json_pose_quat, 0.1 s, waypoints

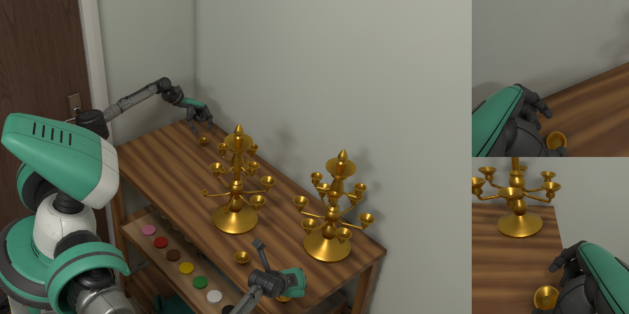R 582 -270 78, 9 50 -86, 99 -14 2, 38, tips 15 10 125, 15 83 126, 6 44 74, -10 40 66, -21 39 60. L 669 507 75, 8 -50 -86, -99 -11 -2, 29, tips 15 -16 124, 15 -77 125, 6 -44 74, -10 -40 66, -21 -39 59. Base. Camera -43 -1169 1336, 36 71 -61, 90 -43 4
{"right": {"position": [0.582, -0.270, 0.078], "rotation": [0.166, -0.725, -0.635, -0.206], "gripper": 0.038, "thumb": [0.015, 0.010, 0.125], "index": [0.015, 0.083, 0.126], "middle": [0.006, 0.044, 0.074], "ring": [-0.010, 0.040, 0.066], "little": [-0.021, 0.039, 0.060]}, "left": {"position": [0.669, 0.507, 0.075], "rotation": [0.164, 0.719, -0.645, 0.202], "gripper": 0.029, "thumb": [0.015, -0.016, 0.124], "index": [0.015, -0.077, 0.125], "middle": [0.006, -0.044, 0.074], "ring": [-0.010, -0.040, 0.066], "little": [-0.021, -0.039, 0.059]}, "base": [0.000, 0.000, 0.000]}

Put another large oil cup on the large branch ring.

{"right": {"rotation": [0.165, -0.727, -0.634, -0.207], "middle": [0.006, 0.043, 0.074], "little": [-0.021, 0.039, 0.059]}, "left": {"rotation": [0.165, 0.718, -0.647, 0.199], "thumb": [0.015, -0.017, 0.124], "ring": [-0.009, -0.040, 0.065]}}
